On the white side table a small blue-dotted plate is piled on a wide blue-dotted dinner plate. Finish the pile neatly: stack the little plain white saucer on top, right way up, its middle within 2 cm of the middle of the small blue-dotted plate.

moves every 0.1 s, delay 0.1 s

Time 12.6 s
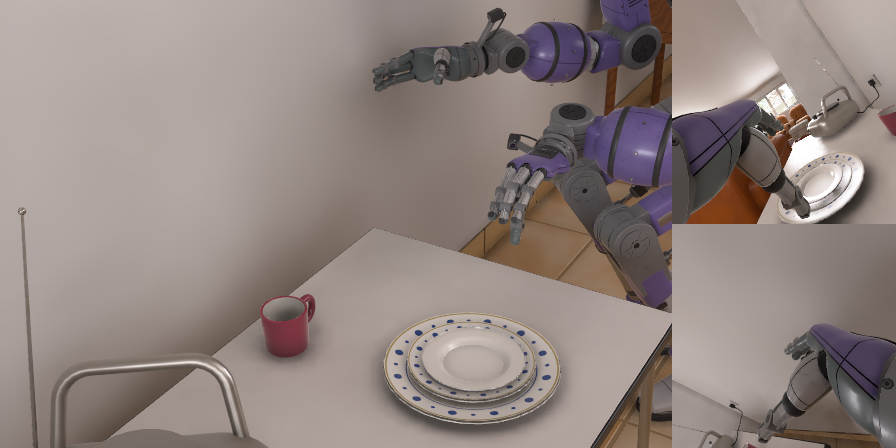C529 R525650644449503414414503551096t515488623i521606624m504606625r487607622e638660701 L552670543461570441534571562096t515512623i521395624m504394625r488394622e649654554

hold
hold
hold
hold
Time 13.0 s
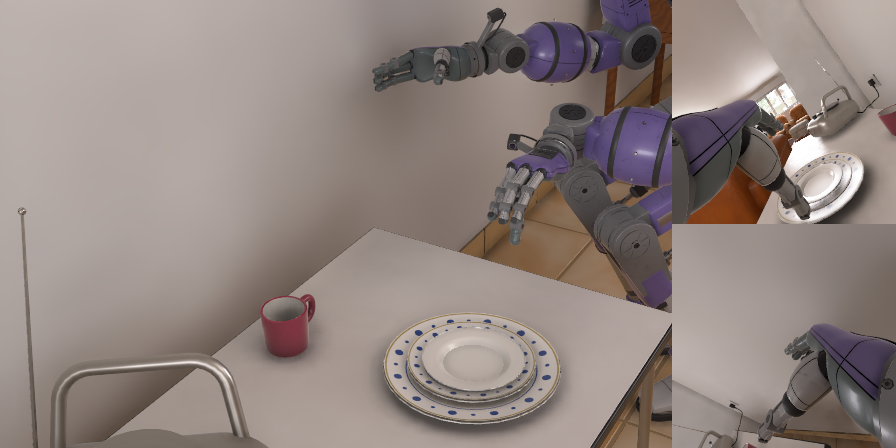C529 R525650644449503414414503551096t515488623i521606624m504606625r487607622e638660701 L552670542461570441534571562096t515512623i521395624m504394626r488394622e649654554

hold
hold
hold
hold
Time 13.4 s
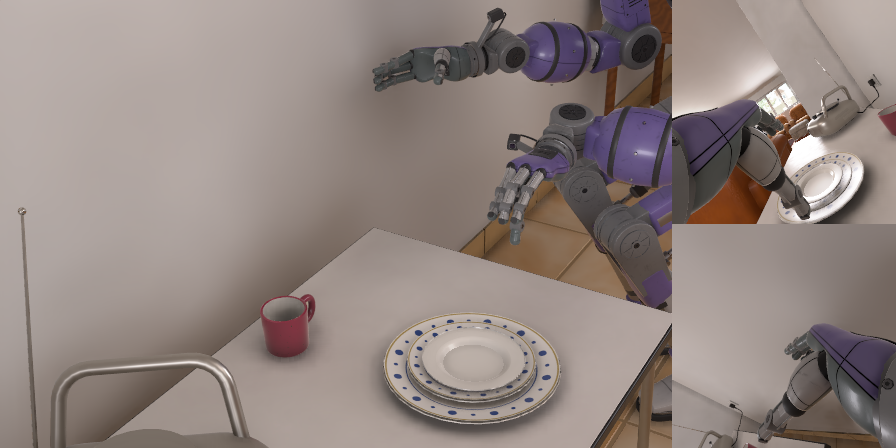C529 R525650644449503414414504551096t515488623i521606624m504606625r487607622e638660701 L552670542461570441534571562096t515512623i521395624m504394626r488394622e649654554

done
